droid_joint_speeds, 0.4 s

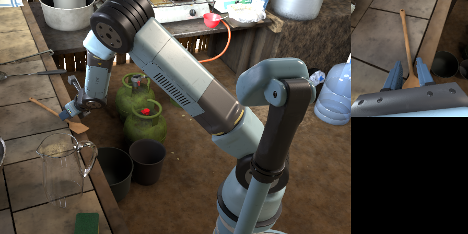R joints -51 48 -26 113 150 24 43, 796 372 762, 58 32 -74, 49 -87 0, 34. Camera -364 591 1709, 67 -40 -63, -43 -90 10

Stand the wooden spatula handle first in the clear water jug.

[0.00, 0.05, 0.00, -0.03, 0.02, 0.02, 0.00, 0.68]
